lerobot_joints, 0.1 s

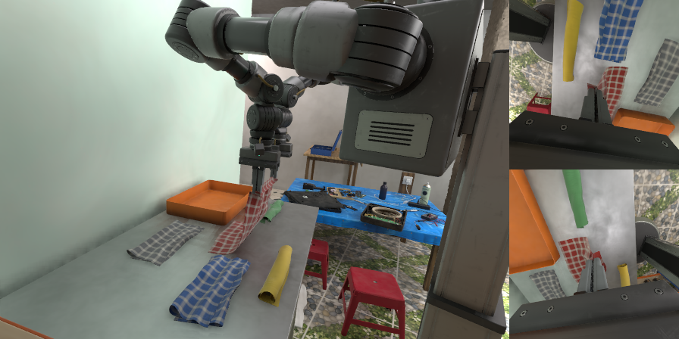R joints 104 13 -123 107 -58 6 69, 482 -121 222, 0 0 -100, -93 -38 0, 2. L joints 100 9 -114 121 -65 -3 131, 398 83 222, 1 -1 -100, 93 37 0, 2. Torso joints 846. Base. Camera -73 700 452, 61 -77 -21, -77 -63 8
{"right_j1.pos": 104.3, "right_j2.pos": 13.0, "right_j3.pos": -122.8, "right_j4.pos": 106.8, "right_j5.pos": -57.8, "right_j6.pos": 5.5, "right_j7.pos": 69.1, "right_grip.pos": 2, "left_j1.pos": 100.2, "left_j2.pos": 9.2, "left_j3.pos": -114.2, "left_j4.pos": 121.2, "left_j5.pos": -65.0, "left_j6.pos": -3.2, "left_j7.pos": 131.1, "left_grip.pos": 2, "t1.pos": 845.7, "forward.pos": 0.0, "left.pos": 0.0, "turn_left.pos": 0.0}

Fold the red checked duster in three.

{"right_j1.pos": 103.3, "right_j2.pos": 13.9, "right_j3.pos": -123.2, "right_j4.pos": 109.7, "right_j5.pos": -57.8, "right_j6.pos": 2.8, "right_j7.pos": 70.8, "right_grip.pos": 0, "left_j1.pos": 98.8, "left_j2.pos": 7.6, "left_j3.pos": -114.5, "left_j4.pos": 122.5, "left_j5.pos": -65.5, "left_j6.pos": -4.9, "left_j7.pos": 133.7, "left_grip.pos": 1, "t1.pos": 846.2, "forward.pos": 0.0, "left.pos": 0.0, "turn_left.pos": 0.0}
